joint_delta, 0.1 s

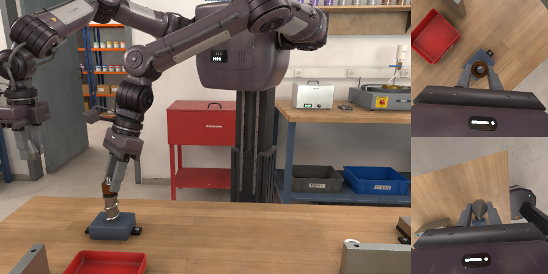R joints 110 21 -143 58 -58 38 -158, 636 -289 184, 0 0 -100, -95 -31 0, 31. L joints 98 -3 -120 72 -51 1 145, 578 -82 127, 31 -14 -94, -39 -92 1, 34. Torso joints 861. Base. Camera 1011 429 419, -83 -49 -27, -51 86 0

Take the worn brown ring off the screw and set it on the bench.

R502501501503499498501469 L518511514516483505502467 B500500500
